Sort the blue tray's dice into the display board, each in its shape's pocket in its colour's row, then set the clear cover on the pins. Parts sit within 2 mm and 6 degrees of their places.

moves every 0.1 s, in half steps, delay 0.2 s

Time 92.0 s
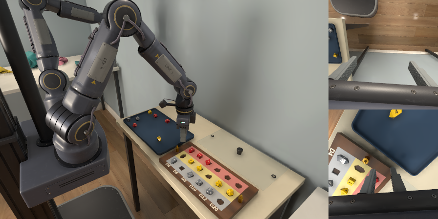C530 R517634420500600500518500598030e471515401 L422586531500600500446500584110e361504488

R451498590502496501500e467506555
R453500591500494500500e467510553
R452500593500494500500e469512550
R454498589502496501500e469514545
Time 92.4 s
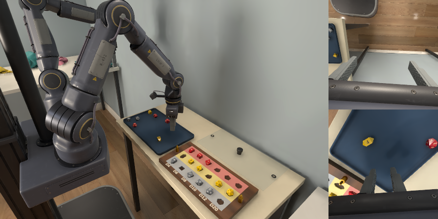C530 R508634437500600500515500599030e463515412 L422586531500600500446500584110e361504488

R454498589502496501500
R454500589500496500500
R452502593500494500500
R455504585
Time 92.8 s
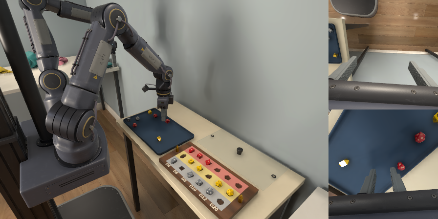C530 R498634458500600500511500599030e456518423 L421586531500600500446500584110e361504488

R461508572503496499500
R469514559503496499500
R481516538
R490514517500498500500
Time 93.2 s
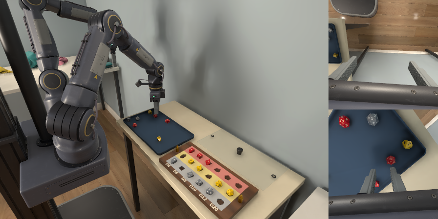C530 R488635476500600499508501600030e450524433 L421586531500600500446500584110e361504488

hold
R498500499
hold
hold
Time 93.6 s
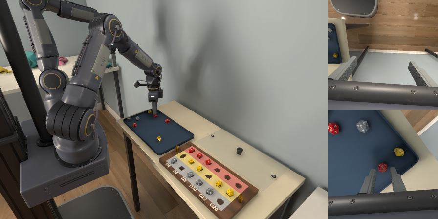C530 R485638482500600499506501600030e448527437 L421586531500600500446500584110e361504488

hold
hold
R502498495
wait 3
R499518497
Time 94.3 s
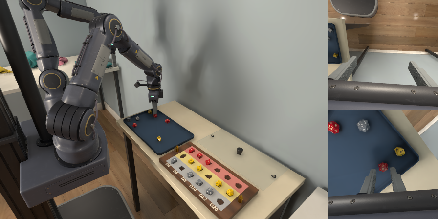C530 R485638482500600500506500600030e449527436 L421586531500600500446500584110e361504488

R499536497
R499534497
R499520497
R499508497
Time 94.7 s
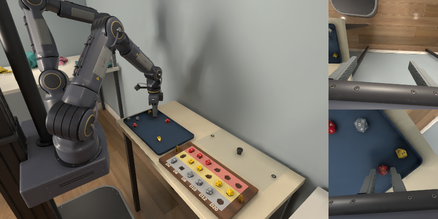C530 R485643482500600499506501600030e450529438 L421586531500600500446500584110e361504488

R499502497
hold
R499498497502502501470
hold
R501498498500500500500
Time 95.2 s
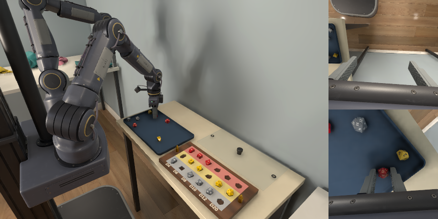C530 R485645482500600500506500600030e450530439 L421586531500600500446500584110e361504488

hold
hold
hold
R499492497
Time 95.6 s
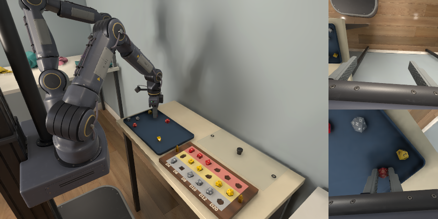C530 R485645482500600500507500600021e450530439 L421586531500600500446500584110e361504488

R499478497
R500464496
R504454491
R513450475
R527452455500498500500
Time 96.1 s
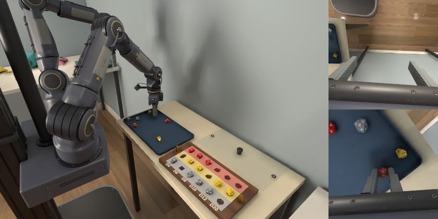C530 R485642482500600500506500600021e450528437 L421586531500600500446500584110e361504488

R541464433
R554478414
R558488405500498500500
R558496405
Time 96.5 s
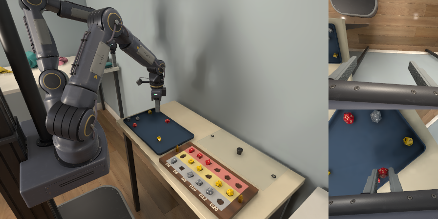C530 R489632475500600500506500600021e451521429 L421586531500600500446500584110e361504488

R560498404
R560500404
R558500405500498500500
R558498405e534496458
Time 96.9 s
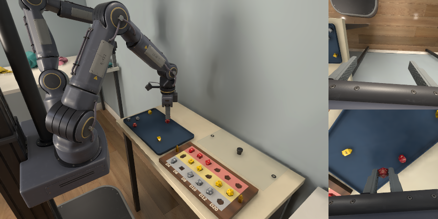C530 R504630453500600500505500600021e460517417 L421586531500600500446500584110e361504488

R558498403498498499500
R557498407
R560500404500498500500
R559500406
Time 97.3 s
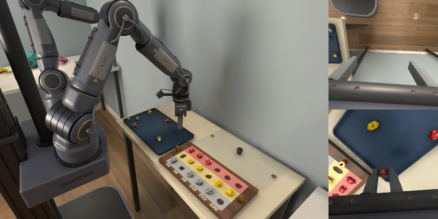C530 R517630433500600500504500600021e468515408 L422586531500600500446500584110e361504488

R560498404
R557498407
R558498405498498499500
R559500406
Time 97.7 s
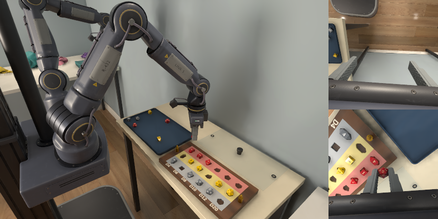C530 R530630412500600500503500600021e476517397 L422586531500600500446500584110e361504488

R559500408501498498500
R558498405
R558498405
R559502406500498500500
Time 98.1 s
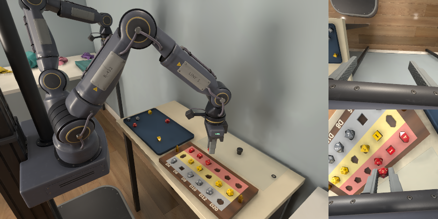C530 R544630392500600500501500600021e484521388 L422586531500600500446500584110e361504488

R553504416
R543506429
R528508451
R518508471
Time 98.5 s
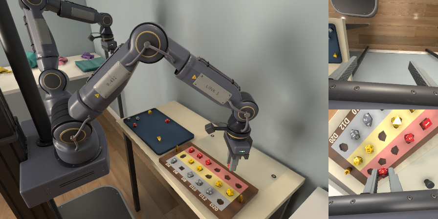C530 R556631372499600500500500600021e492528379 L422586531500600500446500584110e361504488

R508504488
R500502496
hold
R498498499
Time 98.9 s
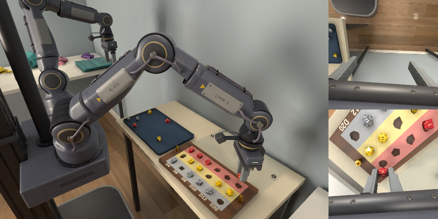C530 R561632365500600500500500600021e495533376 L422586531500600500446500584110e361504488

hold
R497504501500498500500
R497516501
R497526501
R497530501
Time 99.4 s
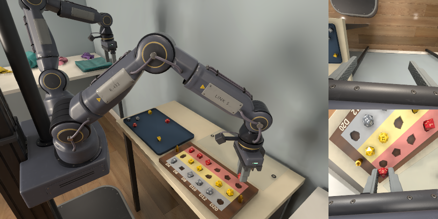C530 R561633364500600500500500600021e496533376 L422586531500600500446500584110e361504488

R497530501
R498526499
R498518499
R498510499
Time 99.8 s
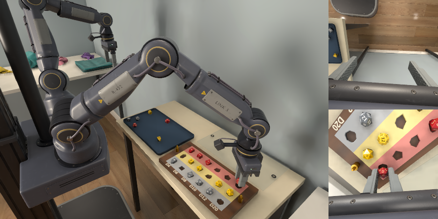C530 R561639365500600500499500600021e498536376 L422586531500600500446500584110e361504488

R498504499500500500510
R498500499500500500508
hold
hold
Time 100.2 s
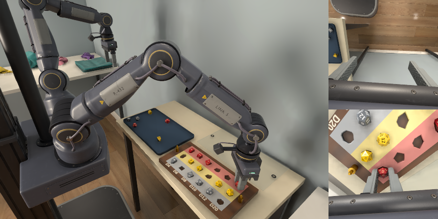C530 R561643365500600500499500600021e499538376 L422586531500600500446500584110e361504488

R497490501e498496510
R497476501
R497464503
R492456503500498500500
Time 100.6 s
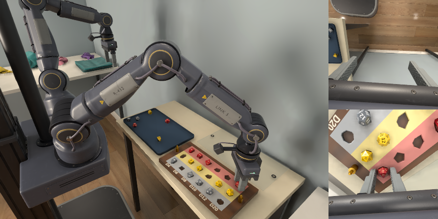C530 R561642365500600500499500600029e499537377 L422586531500600500446500584110e361504488

R479462517500494500500
R460482535500490500500
R443494554500490500500
R429498565500490500500
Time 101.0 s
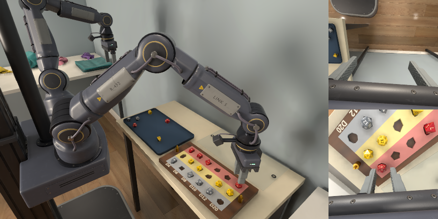C530 R559634366500600500497500600029e495532378 L422586531500600500446500584110e361504488

R421498574500488500500
R418498575500488500500
R418498575500490500500
R417498577500490500500
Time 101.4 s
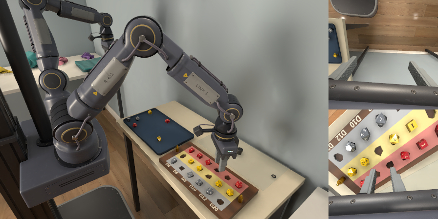C530 R545634380500600500489500599029e486523382 L422586531500600500446500584110e361504488

R420498576500488500500
R421500574500488500500
R421500574500490500500
R418498575501490503500
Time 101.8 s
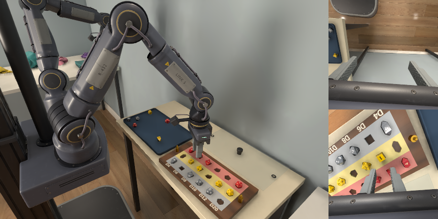C530 R527634397501600500481500598029e477515387 L422586531500600500446500584110e361504488

R418498575501490503500
R421498574500490500500
R419500573500488500500
R419500573500488500500e459494543
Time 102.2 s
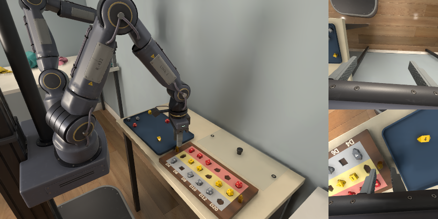C530 R510634413500600500473500596029e468511394 L422586531500600500446500584110e361504488

R420498576502488501500e455494546
R419498578502490501500e456496544
R418500575500490500500
R419500573500488500500
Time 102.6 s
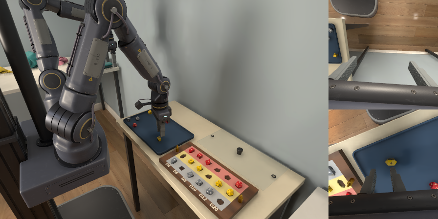C530 R492634430501600500465500594029e459509403 L422586531500600500446500584110e361504488

R421500574502488501500
R418502575501490503500
R426508568499490502500
R441512555502490501500
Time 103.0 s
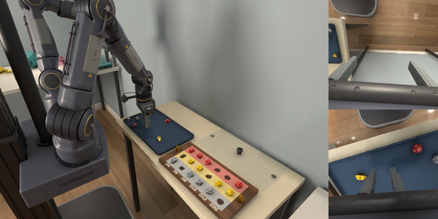C530 R475634446501600500457500590029e449509412 L421586531500600500446500584110e361504488

R456514540502492501500
R476514520502494501500
R490510509
R497506501
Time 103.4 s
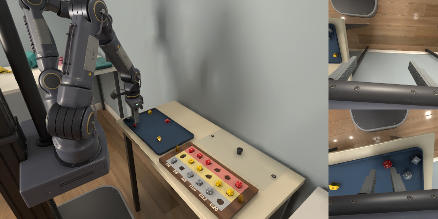C530 R461637459500600499451501587029e442512421 L421586531500600500446500584110e361504488

hold
R499498497
hold
R501508498
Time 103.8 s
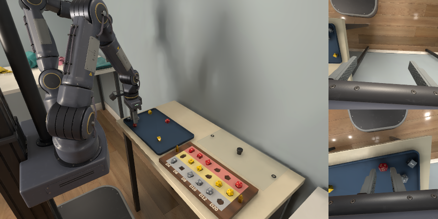C530 R460638460500600500450500586029e442513422 L422586531500600500446500584110e361504488

R501526498500498500500
R499534497
R499526497
R499512497
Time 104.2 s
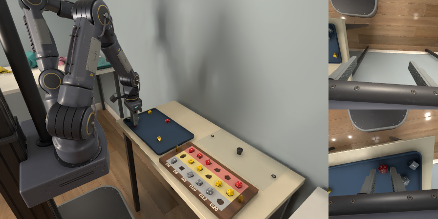C530 R460642460500600500449500586029e443515424 L421586531500600500446500584110e361504488

hold
R501500498
R501500498500500500471
hold
hold
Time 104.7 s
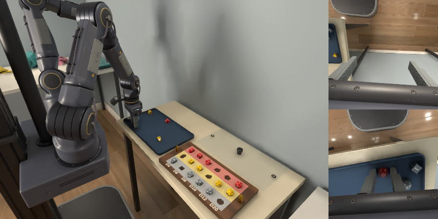C530 R460645460500600500449500586029e444517427 L421586531500600500446500584110e361504488

hold
hold
hold
R499496497
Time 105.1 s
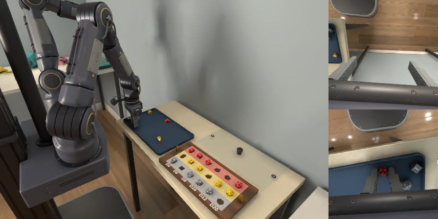C530 R460645460500600500449500586022e444517427 L421586531500600500446500584110e361504488

R499484497
R501472498
R502458495501504498500
R510452487500508500500
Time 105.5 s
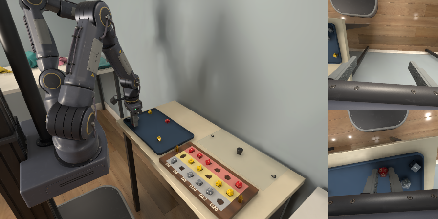C530 R460643460500600500449500586022e443516426 L421586531500600500446500584110e361504488

R528454471500512500500
R546466455500516500500
R563480436500518500500
R575494426500518500500
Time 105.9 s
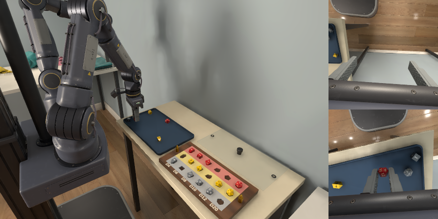C530 R464633456500600500455500589022e442511418 L421586531500600500446500584110e361504488

R580500424500518500500
R583500423498518499500
R582498420498518499500
R581498422501518498500
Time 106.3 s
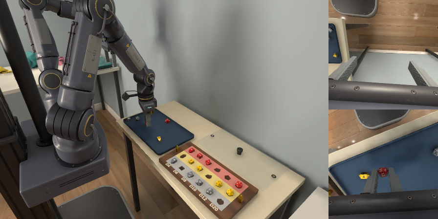C530 R481632441500600500468499595022e451508409 L422586531500600500446500584110e361504488

R582500420501520498500
R580500424498520499500
R581498422498518499500
R580498424500518500500
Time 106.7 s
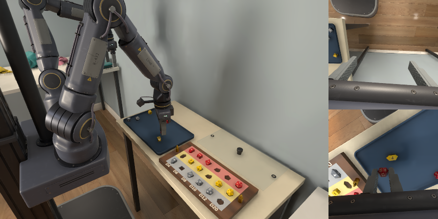C530 R499632424500600500482500598022e460509400 L422586531500600500446500584110e361504488

R581498422500518500500e538516478
R580500424500518500500
R579500426499518497500
R580500424499518497500
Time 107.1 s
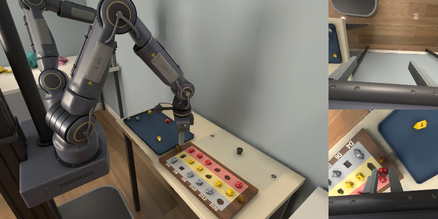C530 R517632408499600500495500600022e469512394 L422586531500600500446500584110e361504488

R580498424500518500500
R581498422500520500500
R580502424501520498500
R576504427501518498500
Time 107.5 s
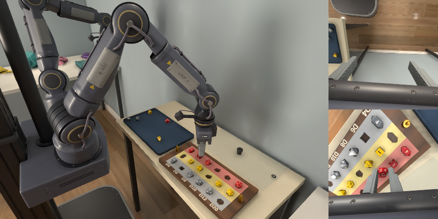C530 R533632393500600500508500600022e478517389 L422586531500600500446500584110e361504488

R565508437500516500500
R550512452498514499500
R532514468499512497500
R516514483501508498500
